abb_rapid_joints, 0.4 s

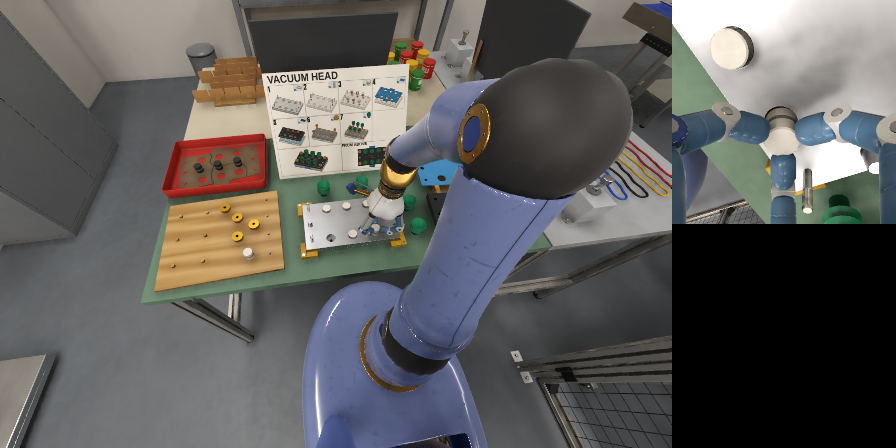R joints 23 8 15 133 6 44 47, 355 -22 37, -7 12 -99, 49 -86 -13, 19, tips 0 -19 132, 15 8 132, -15 8 132. Torso joints 445. Base. Head -9 57. Camera 9 141 635, 53 -8 -84, -15 -99 0
MoveAbsJ [23.0,8.2,14.5,132.7,5.7,44.3,47.3], vmax, fine, tool0;
g_MoveTo 19.2;
Set_thumb [0.0,-19.2,131.9];
Set_index [14.9,8.3,131.6];
Set_middle [-14.6,7.9,131.7];
Set_torso [444.6];
Set_base [0.0,0.0,0.0];
Set_head [-8.6,57.4];

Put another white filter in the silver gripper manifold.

MoveAbsJ [20.7,7.2,14.6,135.0,2.0,40.2,52.4], vmax, fine, tool0;
g_MoveTo 4.3;
Set_thumb [0.0,-15.2,129.9];
Set_index [9.8,5.1,128.5];
Set_middle [-10.2,4.8,128.7];
Set_base [0.0,-0.1,0.0];
Set_head [-8.5,57.2];
